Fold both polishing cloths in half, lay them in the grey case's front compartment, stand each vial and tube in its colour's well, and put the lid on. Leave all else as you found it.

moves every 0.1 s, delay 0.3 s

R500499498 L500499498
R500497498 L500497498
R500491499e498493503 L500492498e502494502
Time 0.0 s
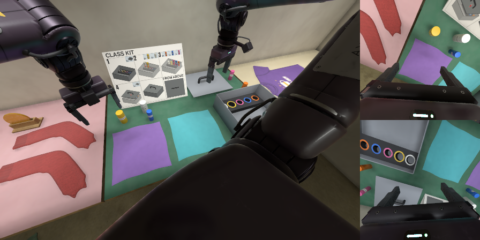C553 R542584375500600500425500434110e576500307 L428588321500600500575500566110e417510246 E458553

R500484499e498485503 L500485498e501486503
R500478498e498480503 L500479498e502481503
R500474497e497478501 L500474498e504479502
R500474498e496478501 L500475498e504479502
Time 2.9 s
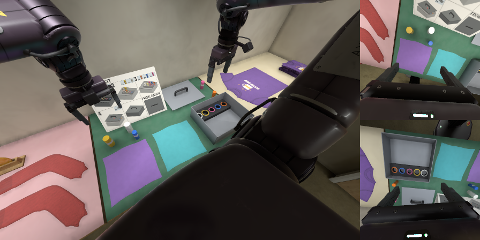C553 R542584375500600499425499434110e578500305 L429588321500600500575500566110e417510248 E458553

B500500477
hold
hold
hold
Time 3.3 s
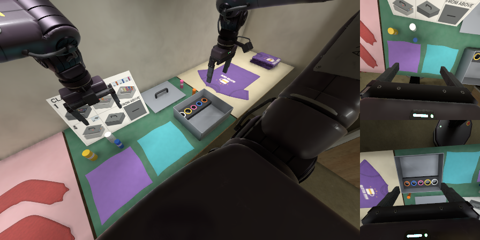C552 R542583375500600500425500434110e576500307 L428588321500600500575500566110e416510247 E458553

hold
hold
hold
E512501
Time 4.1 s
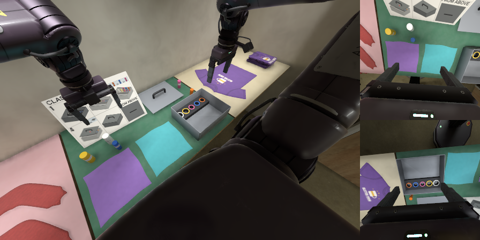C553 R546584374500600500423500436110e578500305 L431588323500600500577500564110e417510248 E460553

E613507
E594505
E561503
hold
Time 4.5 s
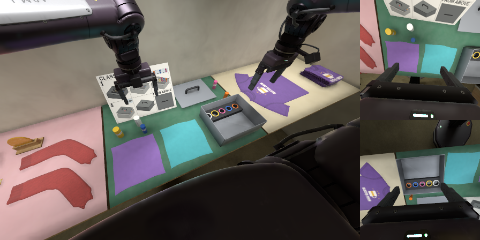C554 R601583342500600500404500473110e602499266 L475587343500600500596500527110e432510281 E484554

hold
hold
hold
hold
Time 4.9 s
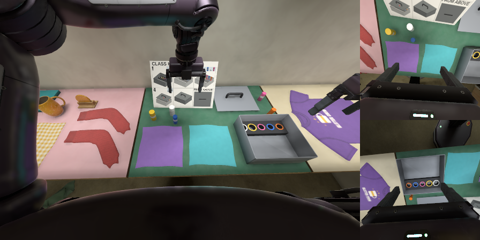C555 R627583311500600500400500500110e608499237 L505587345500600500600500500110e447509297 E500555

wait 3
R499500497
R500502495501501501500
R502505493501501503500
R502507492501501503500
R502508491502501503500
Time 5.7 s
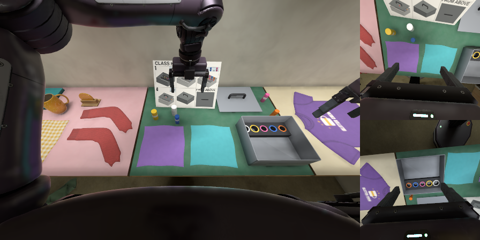C555 R627583309499600500400499501110e608500235 L506587345500600500600500500110e448509297 E500555

R501511490502501505500
R499514489503501506500e513517490
R497517489503501506500e515521489
R495519490503500507500e515523491
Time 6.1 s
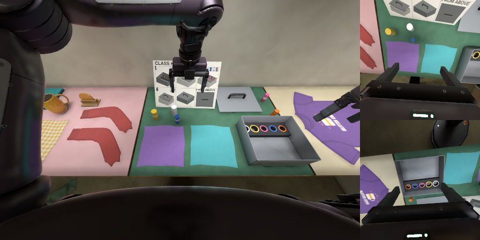C555 R629587306494600502400494502110e611503231 L506587345500600500600500500110e448510297 E500555

R491522492503499508500e515525492
R486525494503497509500e515527494 L498500499
R481526497503496509500e515530496
R475527500503495509500e514532498
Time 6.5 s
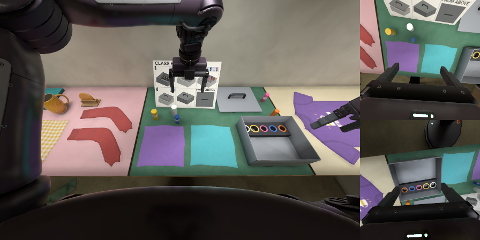C555 R627595302483598507401483502110e618514225 L506587345500600500600500500110e448510297 E500555

R469527503504494510500e513535501
R465526506504492510500e513536505
R459524508504490510500e512537509
R454522511504488509500e510536515
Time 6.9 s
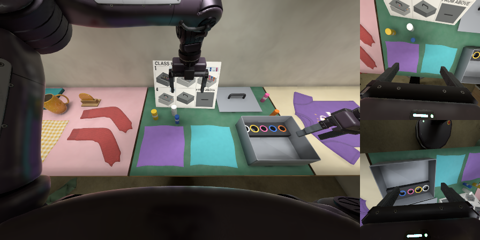C555 R618608302468594510405469494110e624527223 L506587345500600500600500500110e448510297 E500555

R450518513505486508500e508535519
R447514513505485507500e505531524
R445509513505483506500e503526530
R445506512505482504500
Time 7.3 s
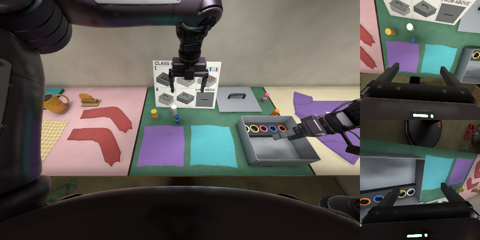C555 R600619307453588509413456477110e628543228 L506587345500600500600500500110e448510297 E500555

R446503511506481503500
R449501508507481502500e496513535 Le504501500
R452498506507480500500e494505535
R453495505508478497500e493499542
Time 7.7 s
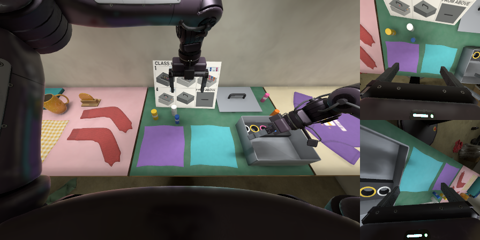C555 R578623312445584502425452454110e629551237 L506587345500600500600500500110e448510297 E500555

R459496502507480495500e491494539
R467496501507481494500e490490536
R474495500507482493500e487486532
R480496499507482492500e487484530
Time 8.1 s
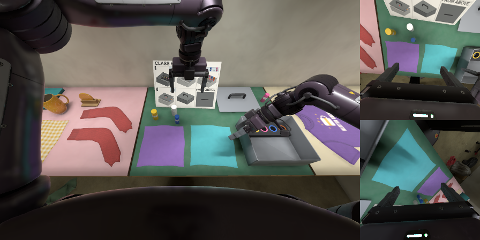C555 R555622316447585493446460426110e625553257 L506587345500600500600500500110e448509297 E500555

R486496499507483491500e487479526
R491496499507485490500e485476523
R495496500506487490500e485477520
R499496501506488490500e484476517
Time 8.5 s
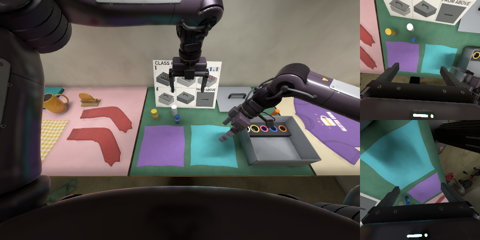C555 R545621316460591489466474410110e620545269 L506587345500600500600500500110e448509297 E500555

R503496501506489489500e486476513
R505495502505490490500e486478511
R507495503505492491500e487479508
R508495502505494491500e488480506
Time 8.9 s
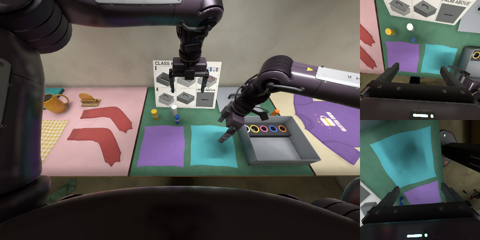C555 R544620317477597491482487403110e614534276 L506587345500600500600500500110e448509297 E500555

R508495502504494492500e489483505
R507496502503495493500e490486504
R506496501502497495500e491489503
R504497501502498496500e493492503
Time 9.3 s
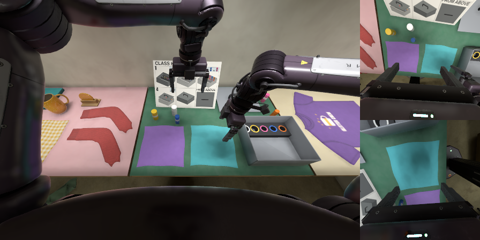C555 R548618318492600497492496400110e609526278 L506587345500600500600500500110e448509297 E500555

R502497500e495495502
R501498499500499499500
hold
hold
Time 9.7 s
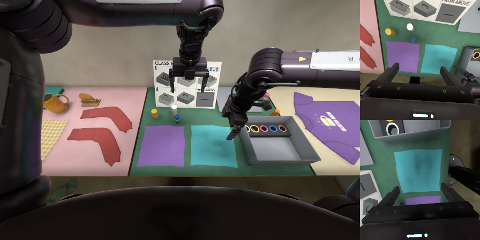C555 R550617320499600500497500400110e607522278 L506587345500600500600500500110e448509297 E500555

hold
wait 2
R497499498
hold
R498499498
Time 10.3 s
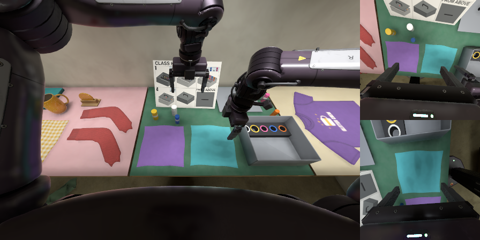C555 R551616320500600500498500400110e607521278 L506587345500600500600500500110e448509297 E500555

hold
hold
L495504497500503500500e498499500
L491510495500507500493e493497499
L485517493500511500500e486500501
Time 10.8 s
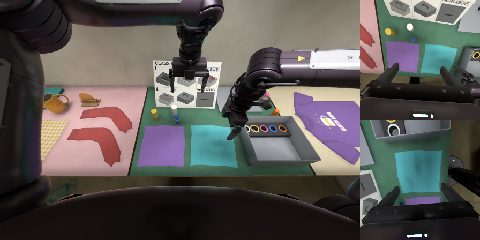C555 R550616319500600500498500400110e607521279 L506587345500600500600500500110e448509297 E500555

L480523491500514500488e481504503
L479526490500516499500e479506504
L478527490500517500485
L477528490500518500500
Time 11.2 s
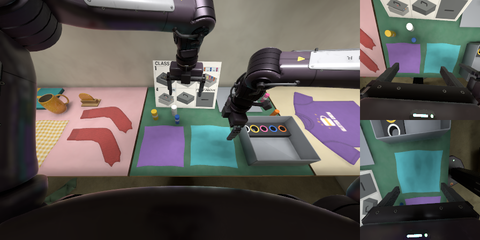C555 R550617319500600500498500400110e607522279 L502593343499600500599501487110e441509297 E500555

R499500499500500500496 L478528490500518500495
R493504499 L478528490500517500500
R486510499500500499488 L478527490500517500494
R477518499 L477527490500517500500e486506500
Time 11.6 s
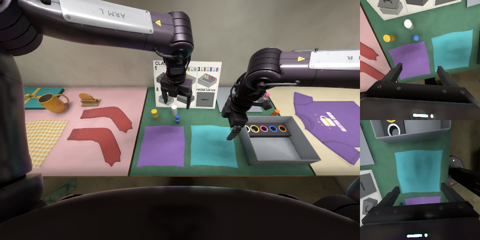C555 R550617319500600500498500400110e607522279 L492606339500600500592500461088e432512298 E500555

R469524500501500500491 L477528491500517500495e488506500
R464527500 L477527491500518500500e486510502
R463529500500500500491 L478527490500518500495e481518505
R462530500 L478528490500517499500e478524505
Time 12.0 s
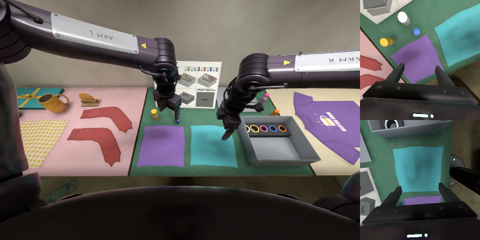C555 R543623320500600500498500400092e600523287 L483618335499600500578500437077e425515298 E500555

R462530500501500500491 L478528490501517500495e479523503
R462529499 L478527489501517500500e481524502
R463529499501500501491 L479527490500517500495e482523501
R463529500 L479528490500517500500e482524500
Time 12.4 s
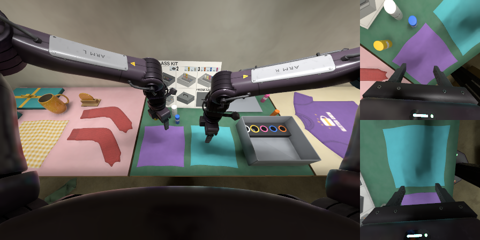C555 R526636320501600500498500400073e584530300 L473631331500600500558500419067e416524300 E500555

R463530500500500500492 L479528490500518500495e480527498
R465528500 L479527490500518500500e479529496
R469525500500500500497 L479527490500517500495e482524495
R476519500 L480526491501516500500e484523494
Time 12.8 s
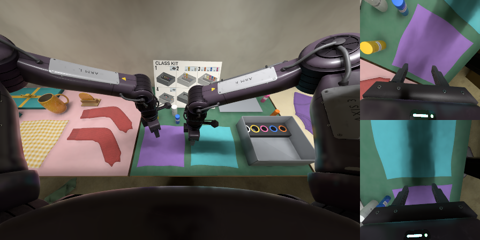C555 R510650321500600500498500400055e567540308 L464644327500600500534500406057e407534299 E500555

R484513499 L482524491501516501500e484524493
R493506499 L487518493500512501500e488522494
L492512495500508500500e492518495
L496506497500504500500e494509496
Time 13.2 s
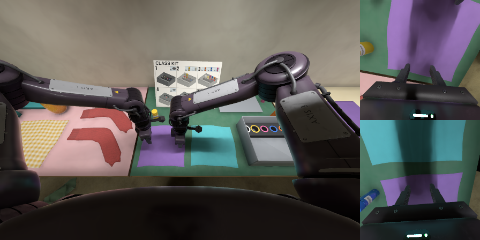C555 R497661321501600500498500400051e555548309 L455657323500600500508500400052e400546296 E500555

L499501498500501500497
hold
hold
hold
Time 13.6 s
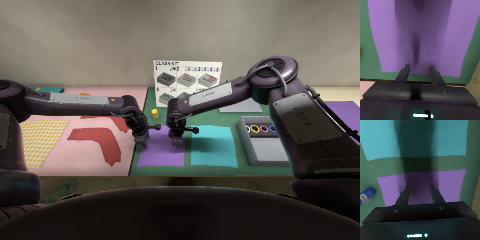C555 R496662321501600500498500400051e555548309 L451661322500600500497500400052e396550294 E500555

hold
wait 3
R503500499 L502498499
L502498498
R502499499
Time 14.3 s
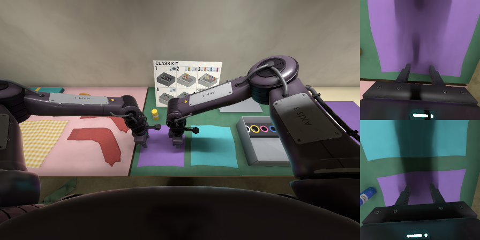C555 R496662321501600500498500400051e555548309 L451661322500600500498500400049e396550294 E500555

hold
R501499499
hold
R501504499501499500500 L501503497500499500500
R502509498501497501500 L502509494500497500500
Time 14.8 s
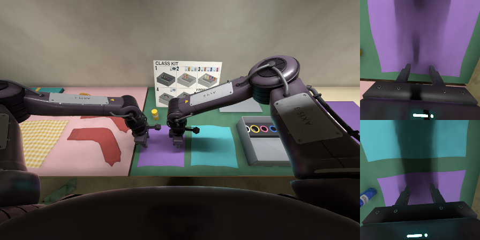C555 R497662321501600500498500400051e555548309 L451661322500600500498500400049e396550294 E500555

R502512497500497501500 L502512494501497500500
R502512498 L502512497
R501509499 L501510498
R501505500 L500506499
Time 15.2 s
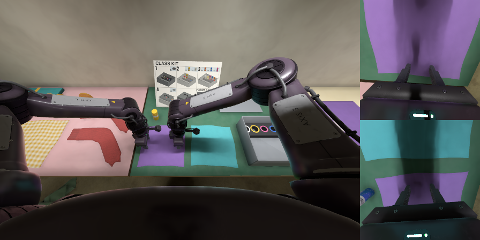C555 R497665321500600500501500400051e555550310 L452665320500600500501500400049e397552294 E500555

hold
R501503500 L500504499
L500503499
hold
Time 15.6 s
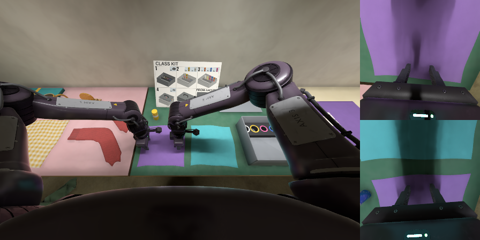C555 R497667322500600500501500400051e555552311 L452667321500600500501500400049e397554296 E500555

hold
R501503500501500500490 L500502499500500500490
R501502500500500500490 L500502499500500500490
R501502500500500500490 L500502499500500500490
R501502499501500500490
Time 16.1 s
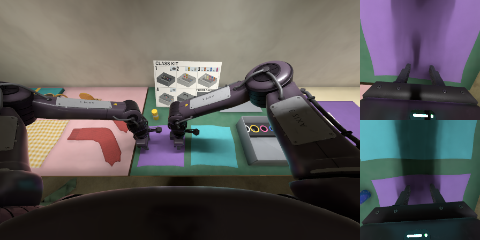C555 R497666321500600500501500400051e555551310 L452666321500600500501500400049e397553295 E500555

R501503498501500500490 L500502499500500500490
R501503499500500500490 L500502498500500500490
R501503499500500500490 L500502498500500500490
R501502500501500501490 L500502499500500500490
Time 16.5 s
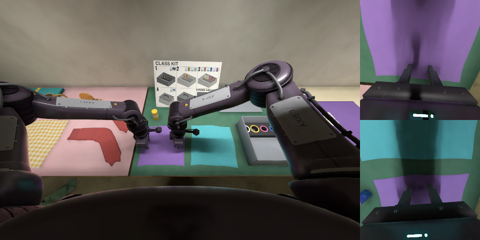C555 R497666321500600501501501400041e555551310 L452666320500600500501500400041e397553295 E500555

R501503499500500501490
R501503500500500500490 L500503499500500501490
R501503500501500500490 L500503499500500501490
R501503500500500500490 L500502499500500500490
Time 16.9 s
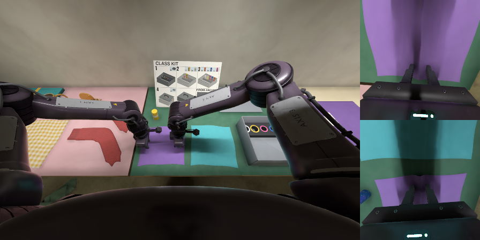C555 R497666321500600500501500400024e555552310 L452666320500600500501500400032e397553295 E500555

R501503500500500500492 L500502499500500500490
R501503500501500500494 L500502500500500500493
L500503500500500500493
R501503499500500500500
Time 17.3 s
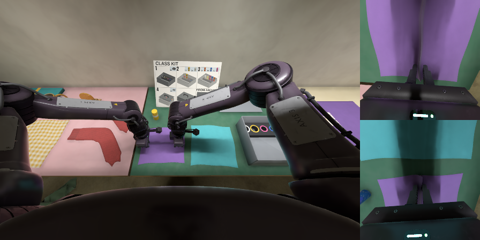C555 R497666321500600500501500400007e555552310 L452666320500600500501500400015e397553296 E500555

L500502499
R501504500
hold
L500503499
R501503500
hold
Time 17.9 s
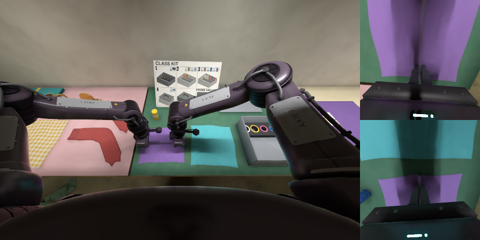C555 R497666321500600500501500400004e554552310 L452666321500600500501500400007e397554296 E500555

hold
hold
hold
hold
L500502499
R501504500
L500503499
R501503500
hold
hold
hold
hold
L500502499
R501504500
L500503499
R501503500
hold
hold
hold
hold
R501504500
L500502499
hold
R501503500 L500503499
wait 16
R501494499 L500493499
R501484499 L500483499
R501471499 L501470500501499500495
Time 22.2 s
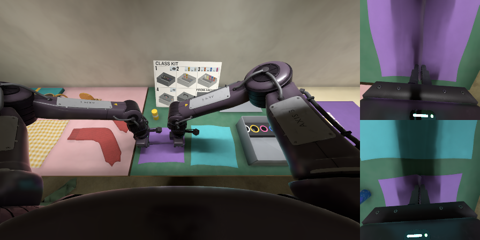C555 R497666321500600500501500400004e555552310 L452666320500600500501500400007e397554296 E500555

R501461498 L501461498
R502458498 L501458497500500500500
R501459498e507474496 L501459499e496479494
R501459500e506474495 L501459500
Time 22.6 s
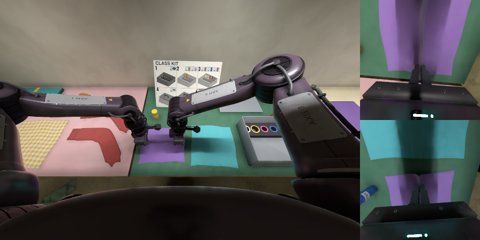C555 R497655320500600501501501400003e558545309 L452655320500600501502501400006e394548292 E500555

R501460500e507478495 L501459500
R501460499e507478494 L501459499
R502459498e507478493 L502459498e501475493
R506460497499500500500e510479492 L506460497499500500500e506470495
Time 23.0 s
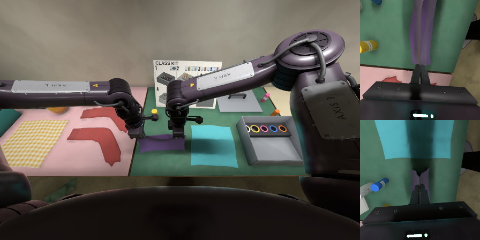C555 R497636321500600501501501400003e562533307 L452636320500600501501501400002e391539288 E500555

R512462495498500500500 L512462495498500500500e511470498
R522467491496500500500 L523467492496500500500e520469504
R532474488495500500500e527479484 L532474489495500500500e527472509
R540484485494500500500e532483482 L540484486494500500500e531483516
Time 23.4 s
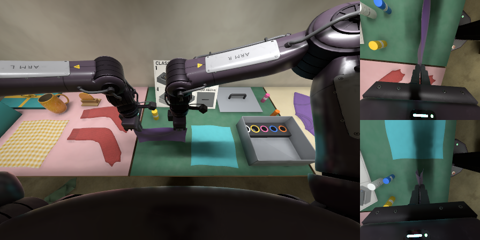C555 R500618320500600499501499400003e568523303 L454618319500600499502499400002e393526285 E500555

R545493483493500500500e536495484 L544493483493500500500e534494521
R546498483493500500500e537502484 L546498483493501500500e536499522
R545500483493500500500e536504483 L546499483493501499500e537502520
R545501482492501500500e533504481 L546499483493500499500
